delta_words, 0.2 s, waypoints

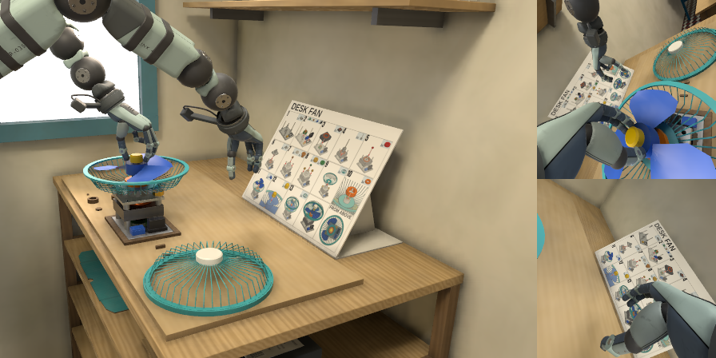R -43 306 1040, 0 100 0, 57 0 82, 59, tips 12 3 104, 20 75 105, 5 75 105, -8 34 55. L -281 296 1090, 1 100 2, -100 1 -1, 31, tips 12 -17 105, 20 -61 106, 5 -61 105, -8 -34 53. Base. Camera 469, 1 30 96, 100 -4 0

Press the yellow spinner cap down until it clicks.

R tipaway 0t500500500i500500500m500500500r500500500 L right 0 close 1t500500500i500501500m500500500r500500502 B500500500
